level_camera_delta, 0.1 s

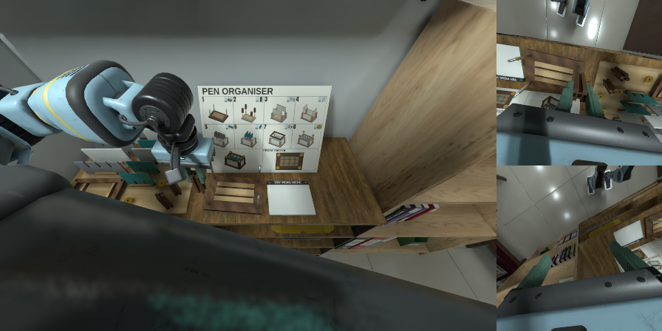R 366 184 57, 0 100 0, -97 0 26, 110. L -131 364 233, -1 100 -1, -100 -1 8, 22. Base. Head 15 53. Camera 543, 0 80 60, 100 0 0

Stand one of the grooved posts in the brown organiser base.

L500503500500500500478 B500500500
